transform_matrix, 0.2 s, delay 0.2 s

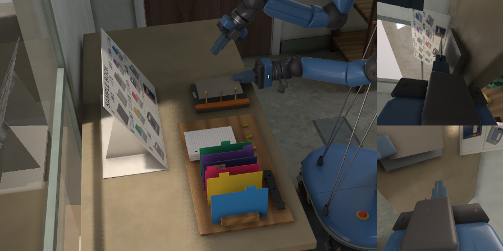R 604 -162 109, 64 6 -77, 77 1 64, 0. L 547 -65 46, 99 11 -2, -2 1 -100, 1. Base. Camera 877 1413 1109, -8 -76 -64, -99 14 -5
right matrix: -0.042 0.766 0.641 0.604 0.998 0.005 0.060 -0.162 0.043 0.642 -0.765 0.109; gripper: 0.000
left matrix: 0.110 -0.020 0.994 0.547 -0.994 0.007 0.111 -0.065 -0.009 -1.000 -0.019 0.046; gripper: 0.001
base: 0.000 0.000 0.000

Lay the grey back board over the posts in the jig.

left matrix: 0.110 -0.120 0.987 0.547 -0.994 0.006 0.111 -0.065 -0.019 -0.993 -0.118 0.034; gripper: 0.012
